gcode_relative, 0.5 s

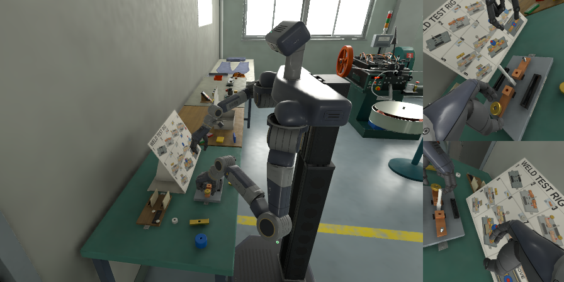R 420 -255 113, 0 0 -100, 82 57 0, 41, tips 15 19 125, 24 75 126, 6 74 125, -10 40 66, -21 39 60. L 362 16 47, -1 0 -100, -82 57 0, 44, tips 15 -17 125, 23 -76 125, 7 -76 125, -10 -41 65, -22 -40 58. Base. Camera 279 915 805, 6 -88 -47, -100 -6 -2

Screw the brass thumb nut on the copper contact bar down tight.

T1 G91 G1 X0.0 Y0.0 Z0.0 A0.0 B0.0 C0.0 S41.3
T2 G91 G1 X23.9 Y-2.3 Z1.1 A-0.1 B-0.7 C0.0 S34.0
